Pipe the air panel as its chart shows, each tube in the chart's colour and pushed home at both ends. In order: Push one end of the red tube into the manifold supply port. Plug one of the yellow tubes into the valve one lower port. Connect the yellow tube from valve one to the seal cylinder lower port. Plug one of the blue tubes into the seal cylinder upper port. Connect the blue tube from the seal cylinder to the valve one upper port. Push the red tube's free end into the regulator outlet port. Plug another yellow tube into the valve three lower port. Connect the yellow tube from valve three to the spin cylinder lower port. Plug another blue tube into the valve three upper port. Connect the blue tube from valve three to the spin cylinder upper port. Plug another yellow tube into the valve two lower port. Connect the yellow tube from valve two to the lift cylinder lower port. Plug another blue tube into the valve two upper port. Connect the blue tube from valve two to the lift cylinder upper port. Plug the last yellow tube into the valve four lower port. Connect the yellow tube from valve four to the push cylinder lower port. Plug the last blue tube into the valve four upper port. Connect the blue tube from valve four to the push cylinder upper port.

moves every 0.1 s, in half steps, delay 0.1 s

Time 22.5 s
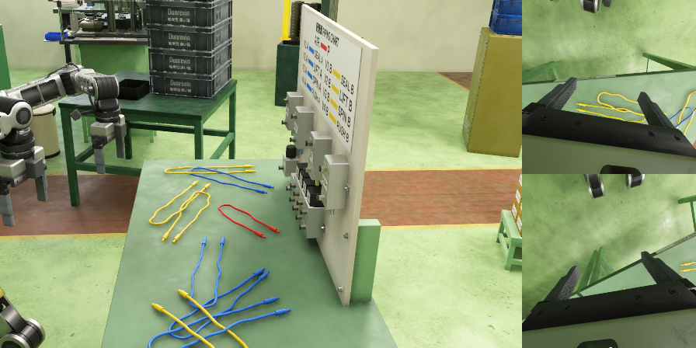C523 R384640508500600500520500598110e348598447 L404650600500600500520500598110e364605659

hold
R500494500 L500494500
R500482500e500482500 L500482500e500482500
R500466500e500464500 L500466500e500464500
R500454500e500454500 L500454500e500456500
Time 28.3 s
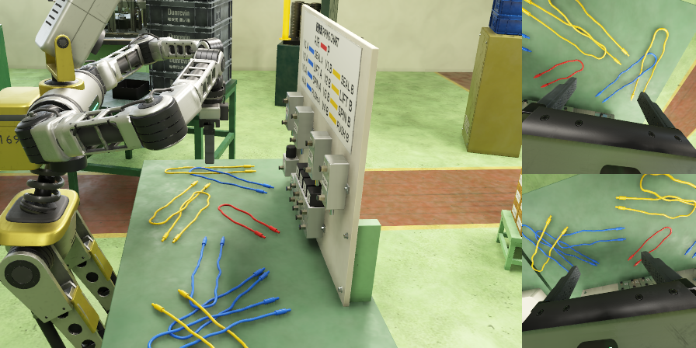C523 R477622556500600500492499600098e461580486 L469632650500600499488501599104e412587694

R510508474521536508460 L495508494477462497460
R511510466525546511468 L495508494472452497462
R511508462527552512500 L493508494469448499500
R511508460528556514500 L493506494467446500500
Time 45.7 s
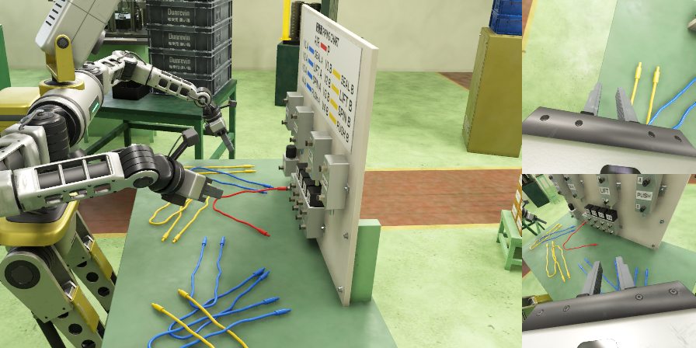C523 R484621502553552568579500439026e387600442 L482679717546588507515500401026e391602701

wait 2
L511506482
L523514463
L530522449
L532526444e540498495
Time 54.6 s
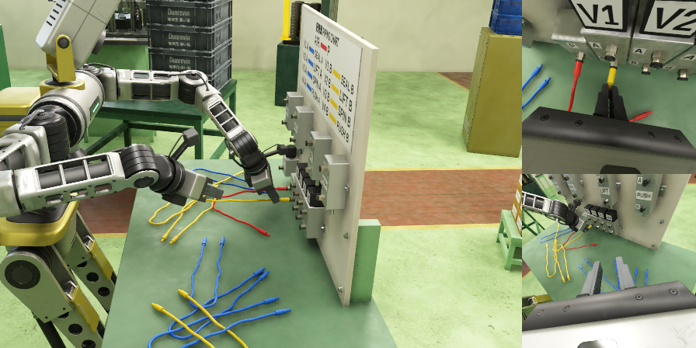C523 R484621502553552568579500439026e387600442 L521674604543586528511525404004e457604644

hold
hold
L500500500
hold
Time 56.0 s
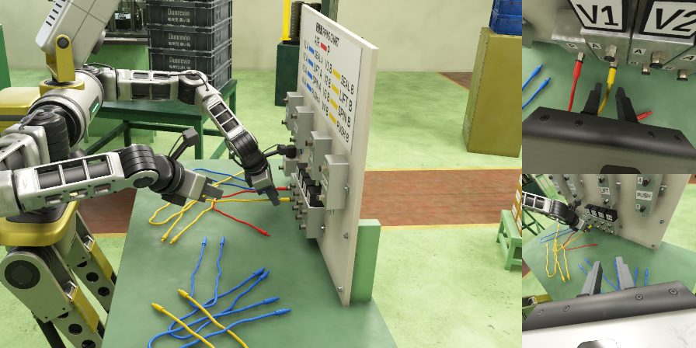C523 R484621502553552568579500439026e387600442 L520674604543586528511525404026e456604644

L467446495500496500500
L454442519498490501500e490456535
L449460552496482500500
L449488587493474499500
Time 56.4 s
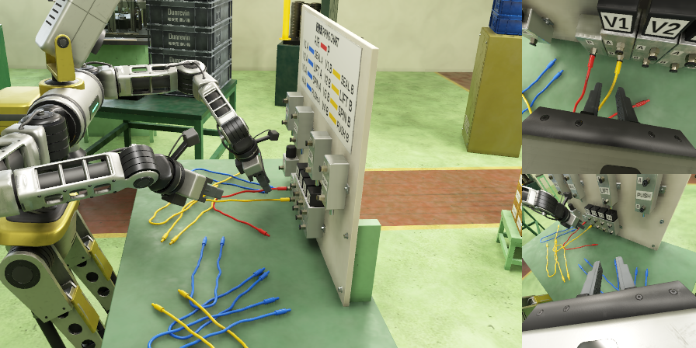C523 R484621502553552568579500439026e387600442 L512663605542586529516524404026e455597648

L449508606490470498500
L450514613490470498500
L450514613492470497500
L451514610492470497500e434502582
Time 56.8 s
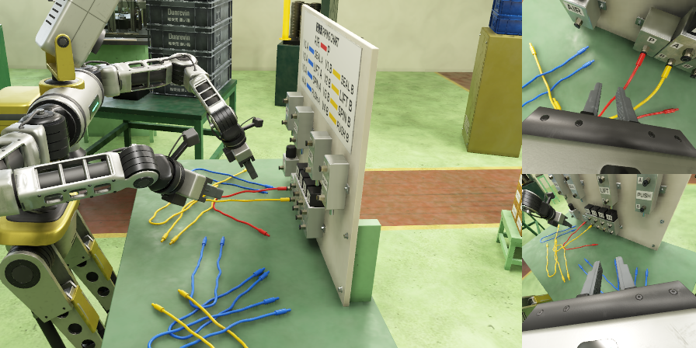C523 R484621502553552568579500439026e387599442 L502664628537587531537517409026e446596667

L451514610492470497500e432500573
L451512610493470494500
L451512610493470494500
L452512612494470496500
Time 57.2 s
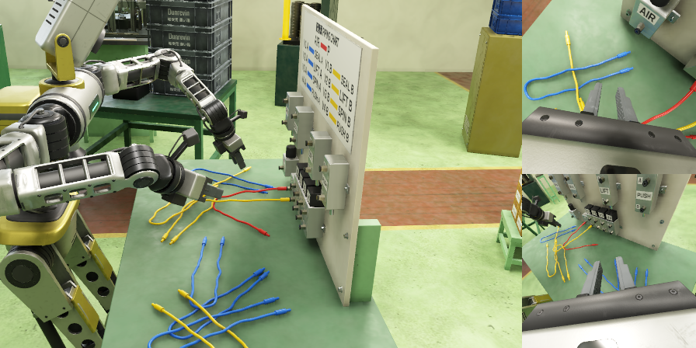C523 R484621502553552568579500439026e387599442 L492666649533588534555511417026e431596684

L452512612496470495500
L451512610495470494500
L453516609495470494500
L456520608495472494500
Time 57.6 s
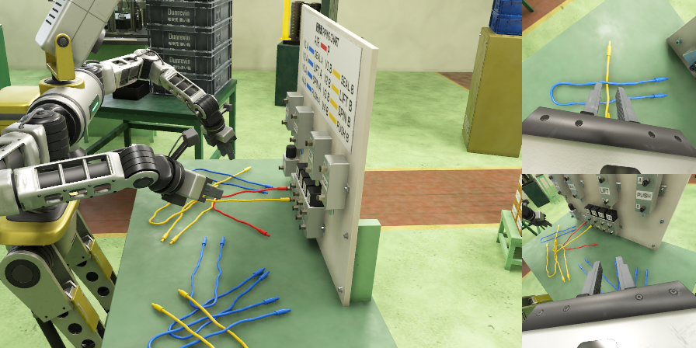C523 R484621502553552568579500439026e387599442 L481670677529588537574504433026e411599696

L470532588496478495500
L490544555498488496500
L502538528
L504518509
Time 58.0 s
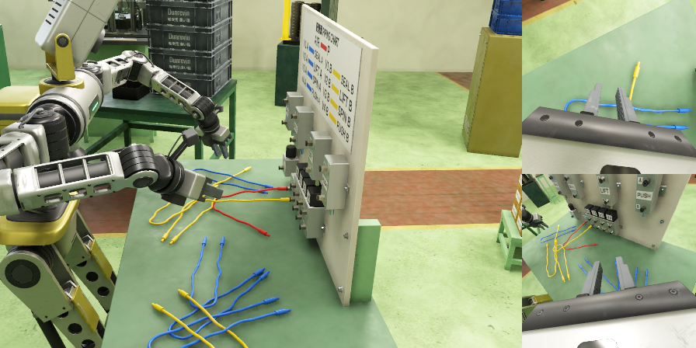C523 R484621502553552568579500439026e387599442 L476677693527588538583500444026e400601699

hold
hold
L499500498
hold
L500500500
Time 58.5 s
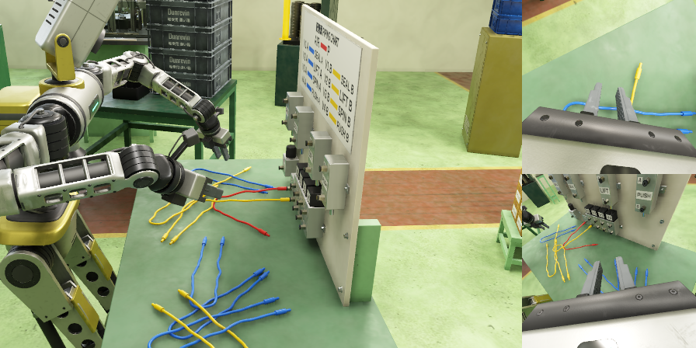C523 R484621502553552568579500439026e387599442 L476678694527588538583500444026e400602699

hold
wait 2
L518506492500502500500e524496496
L536512484500504500500e543496489
L548514480500504500500
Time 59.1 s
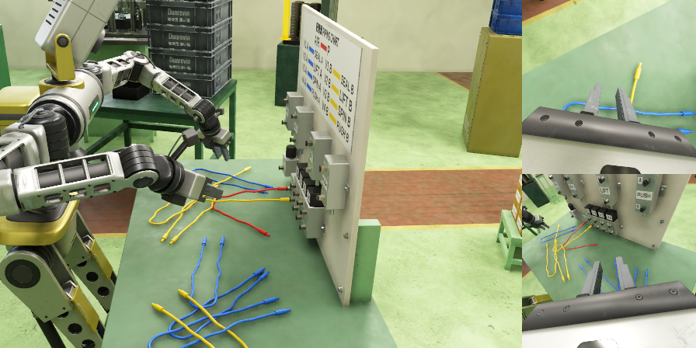C523 R484621502553552568579500439026e387600442 L477679693527588538582500443026e402602699

L550516480500506500500
L546516479500506500500
L538512483500504500500
L524506489
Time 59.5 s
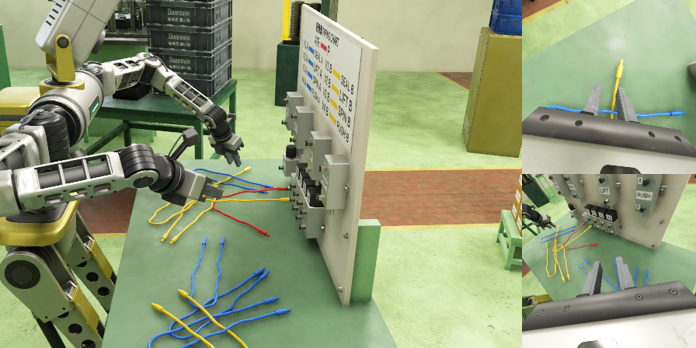C523 R484621502553552568579500439026e387600442 L488682689528588537580500440026e413602695

hold
hold
hold
hold
hold
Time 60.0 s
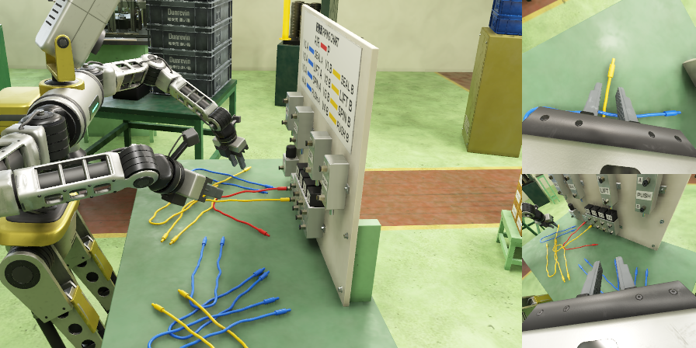C523 R484621502553552568579500439026e387600442 L491683687529588537580500439026e416603694

hold
L507514510
L513528518
L511534515
L505530506
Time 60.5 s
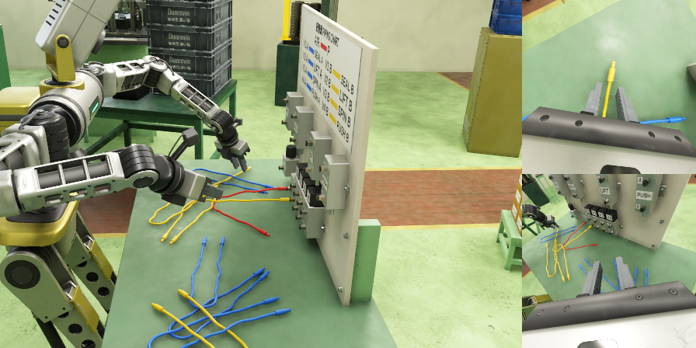C523 R484621502553552568579500439026e387600442 L492687690529588537580500439026e417604693

L501516502
hold
L500502500
L500502500500500500474
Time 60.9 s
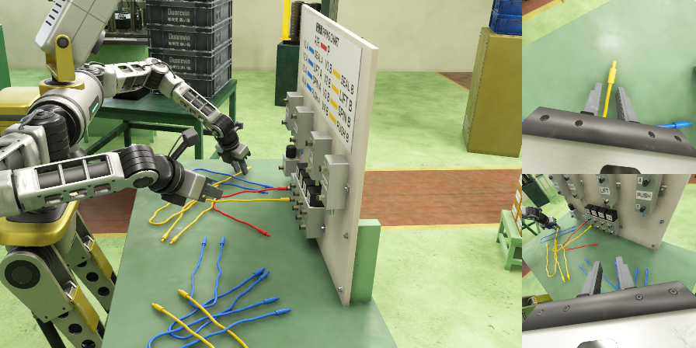C523 R484621502553552568579500439026e387600442 L493690690529588537579500439026e418606692

hold
hold
hold
hold
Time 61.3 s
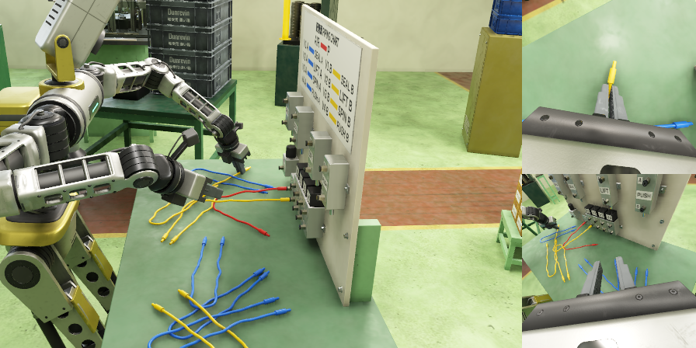C523 R484621502553552568579500439026e387600442 L493690690529588537579500439004e418606692

hold
hold
hold
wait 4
L499476494
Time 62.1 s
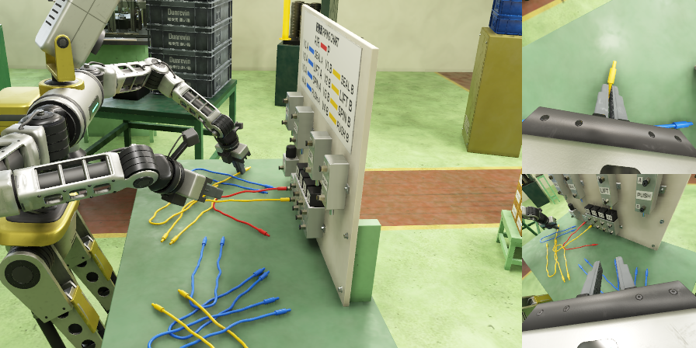C523 R484621502553552568579500439026e387600442 L493690690529588537579500439004e418606692

L497446484500502500500
L501428462500510500500e490470507
L507424438501518502500e501468502
L514426415501524502500e514472492
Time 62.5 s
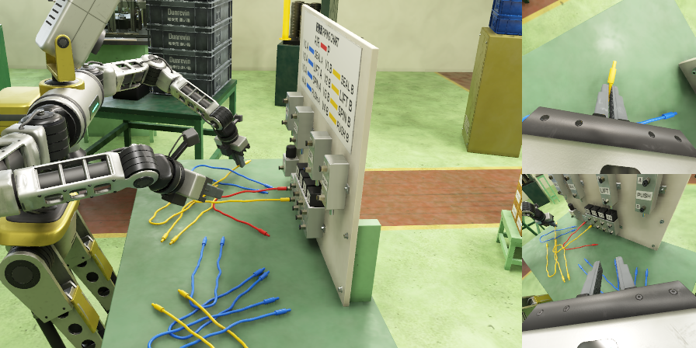C523 R484621502553552568579500439026e387600442 L492680686530588536577499437004e416602694

L519430401500530500500e523474487
L520432399500532500500
L520432399500532500500
L519434397498532501500
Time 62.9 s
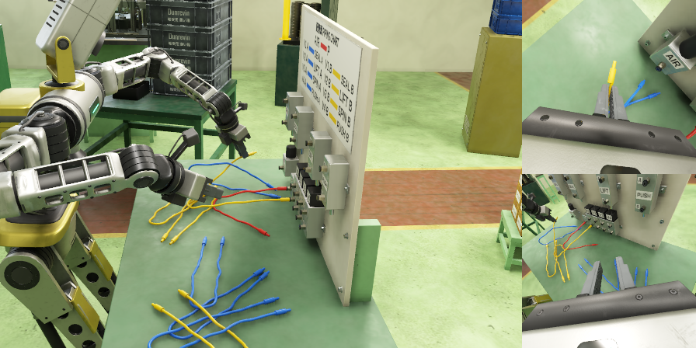C523 R484621502553552568579500439026e387601442 L495666668536588531565500424004e420596691

L519434397498530501500
L519434397500530500500
L519434397500532500500e543466463
L519432397500532500500e541460460
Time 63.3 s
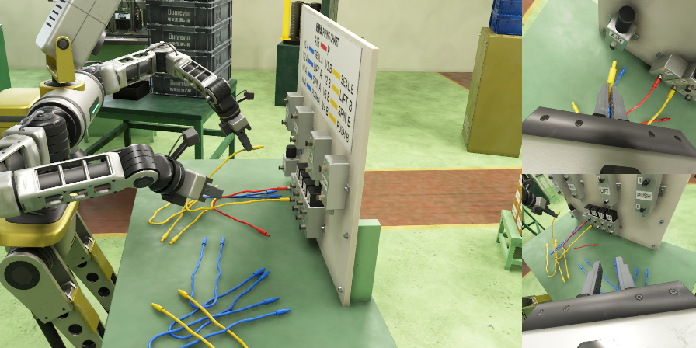C523 R484621502553552568579500439026e387601442 L500650643543588520542500409004e429591685

L520434399500532500500e539462456
L525440405500530500500
L535448418500526500500
L546474451498516501500
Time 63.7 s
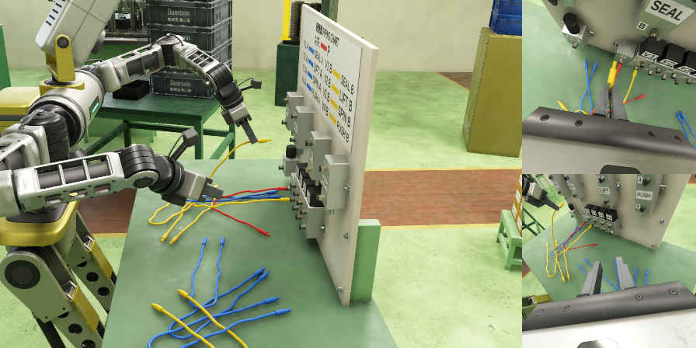C523 R484621502553552568579500439026e387600442 L504636621546588510520501402004e438583675

L549496482
L532504499499502498500
L512502501
hold
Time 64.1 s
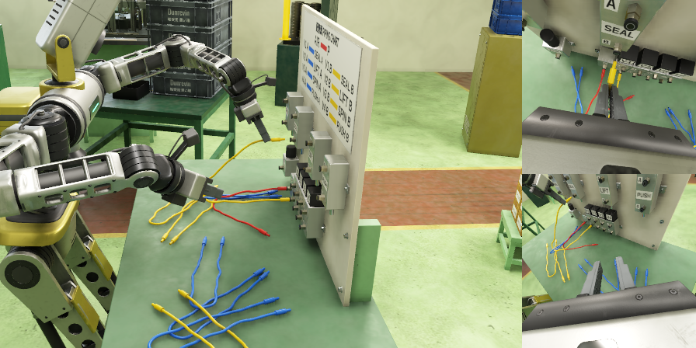C523 R484621502553552568579500439026e387600442 L513633614546588506512500401004e443582668

hold
hold
hold
hold
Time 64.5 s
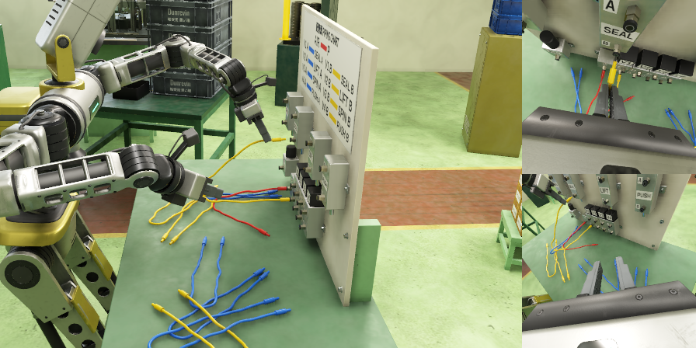C523 R484621502553552568579500439026e387600442 L513633614547588506512500401004e443582668

hold
hold
hold
hold
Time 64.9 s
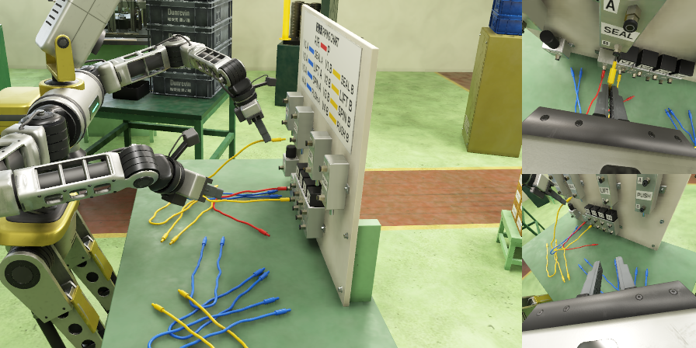C523 R484621502553552568579500439026e387600442 L513633614547588506512500401004e443582668

hold
hold
hold
hold
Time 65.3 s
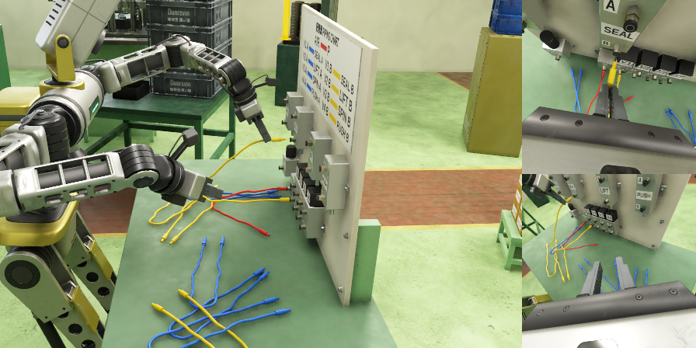C523 R484621502553552568579500439026e387600442 L513633614547588506512500401004e443582668

hold
L509500500499500503500
L516500502
L516500502499498503500
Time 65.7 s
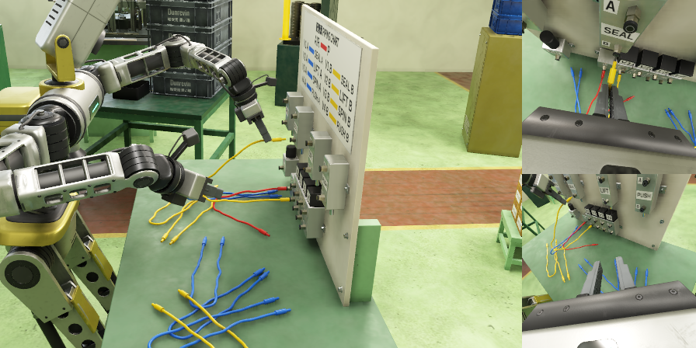C523 R484621502553552568579500439026e387600442 L514633615546588506512500401004e443583668

L514498502
L514498502
L517500503501500497500
hold
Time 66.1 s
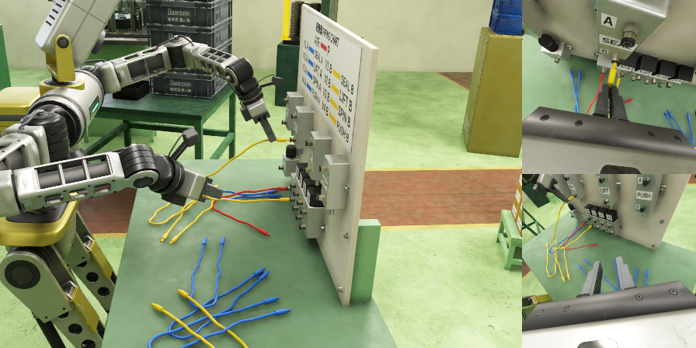C523 R484621502553552568579500439026e387600442 L517632615545589505513500401004e445583666

hold
hold
hold
hold
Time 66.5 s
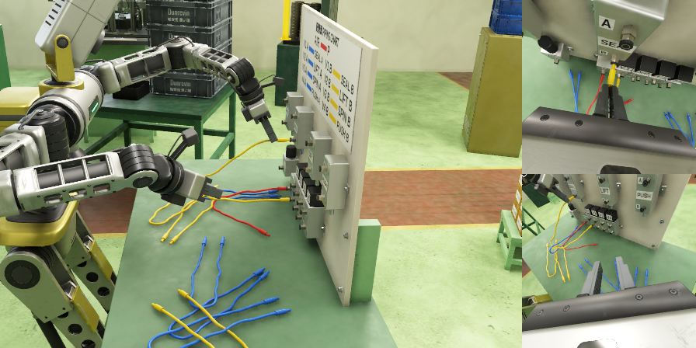C523 R484621502553552568579500439026e387600442 L517633615545589506512500401004e445583666

hold
hold
L519498507500500496500
L528498509
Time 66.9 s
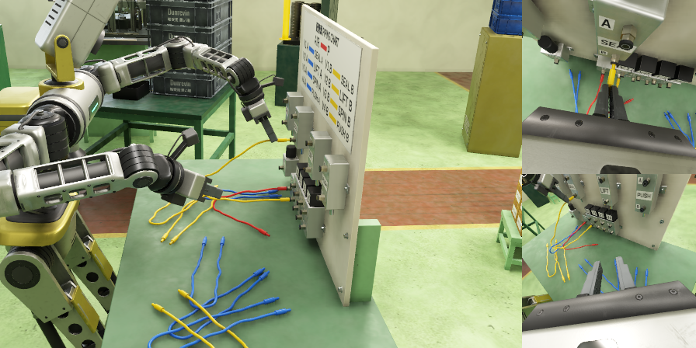C523 R484621502553552568579500439026e387600442 L517633615545589506512500401004e445583666

L535496510501498493500
L541496512502498490500
L542498514501498488500
L542500514
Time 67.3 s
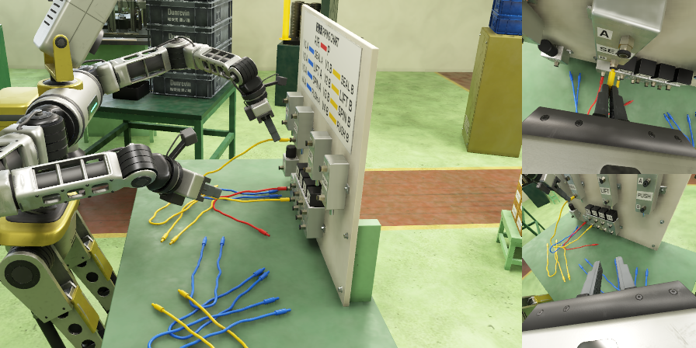C523 R483621502553551568579500439026e387600442 L520632615545589506512500401004e446583664

L542502514501498488500
L534502511
hold
L531500510
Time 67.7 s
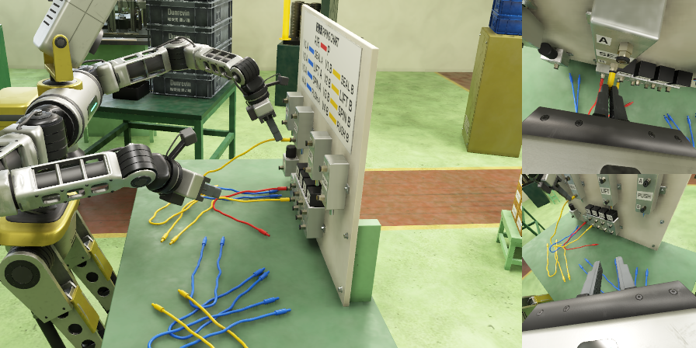C523 R483621502553551568579500439026e387600442 L521632615546589506512500401004e446584664

L519502507501498493500
L503502503499498498500
L496504500498498501500
L489502496
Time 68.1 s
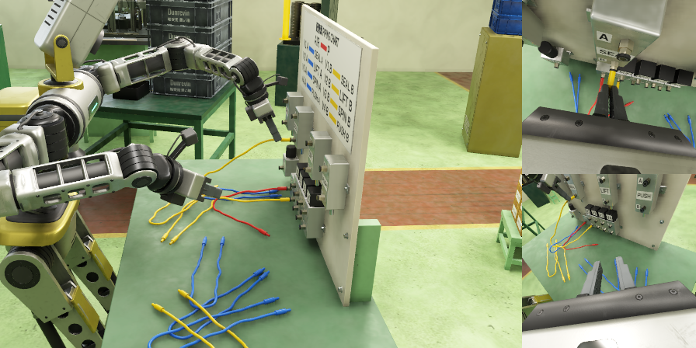C523 R484621502553552568579500439026e387600442 L520632615545589506512500401004e446584665

L490502498500500500500
hold
L499500498
L503500501500500500500
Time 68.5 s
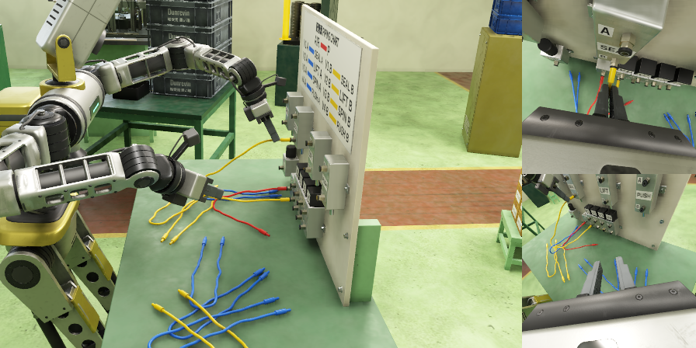C523 R484621502553552568579500439026e387600442 L519632615545589506512500401004e446583666

hold
hold
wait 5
L500500500500500500522
hold
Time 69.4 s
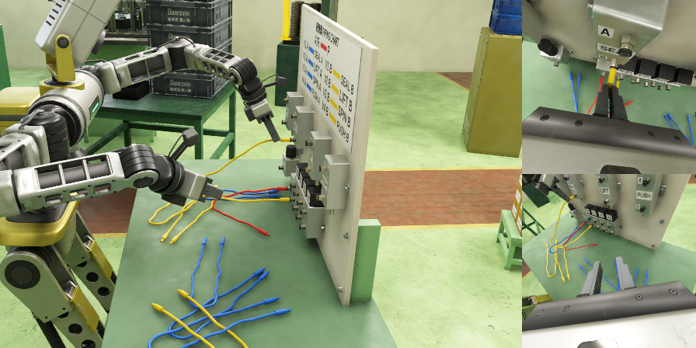C523 R484621502553552568579500439026e387600442 L519632615545589506512500401004e445584665

hold
hold
hold
hold
L493486499
